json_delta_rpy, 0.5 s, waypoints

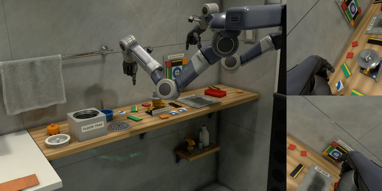R 511 25 1156, 0 0 -100, 100 0 0, 72, tips 15 -12 123, 15 105 124, 6 44 74, -10 40 66, -22 39 60. L 544 393 1026, 0 -1 -100, -88 48 0, 40, tips 15 -9 125, 15 -85 125, 6 -44 74, -10 -40 66, -22 -39 60. Base. Camera -816 1104 1400, 84 -47 -29, -50 -87 -5

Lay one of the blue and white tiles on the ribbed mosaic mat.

{"right": {"position": {"x": -1.7, "y": -0.9, "z": 0.8}, "rotation": {"roll": 0.1, "pitch": -0.1, "yaw": 0.0}, "grip": 0.74, "thumb": {"thumb_x": -0.2, "thumb_y": 0.3, "thumb_z": 0.1}, "index": {"index_x": 0.3, "index_y": 0.3, "index_z": 0.4}, "middle": {"middle_x": 0.0, "middle_y": 0.0, "middle_z": -0.1}, "ring": {"ring_x": -0.3, "ring_y": 0.4, "ring_z": 0.8}, "little": {"little_x": 0.3, "little_y": 0.1, "little_z": 0.0}}, "left": {"position": {"x": -1.2, "y": -0.6, "z": 1.0}, "rotation": {"roll": 0.1, "pitch": -0.1, "yaw": 0.0}, "thumb": {"thumb_x": 0.0, "thumb_y": 0.2, "thumb_z": 0.0}, "index": {"index_x": -0.1, "index_y": -0.2, "index_z": 0.0}, "middle": {"middle_x": 0.0, "middle_y": 0.0, "middle_z": 0.4}, "ring": {"ring_x": 0.0, "ring_y": 0.0, "ring_z": 0.2}, "little": {"little_x": 0.8, "little_y": -0.3, "little_z": 0.2}}, "base": {"forward": 44.8, "left": 35.6, "turn_left": 2.6}}
